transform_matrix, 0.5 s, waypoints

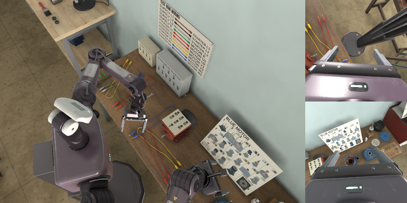R 570 -251 524, 68 0 -73, 0 -100 0, 110. L 271 150 291, -34 -48 -81, -94 20 27, 110. Base. Camera 251 -364 1520, 13 47 -87, 96 -26 0
right matrix: 0.731 0.000 0.683 0.570 0.002 -1.000 -0.002 -0.251 0.683 0.003 -0.731 0.524; gripper: 0.110
left matrix: -0.025 -0.941 -0.336 0.271 -0.852 0.196 -0.485 0.150 0.522 0.275 -0.807 0.291; gripper: 0.110
base: 0.000 0.000 0.000

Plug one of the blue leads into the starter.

right matrix: 0.730 0.000 0.683 0.570 0.002 -1.000 -0.002 -0.251 0.683 0.002 -0.730 0.525
left matrix: -0.537 -0.733 -0.417 0.218 -0.647 0.675 -0.354 0.080 0.541 0.080 -0.837 0.274
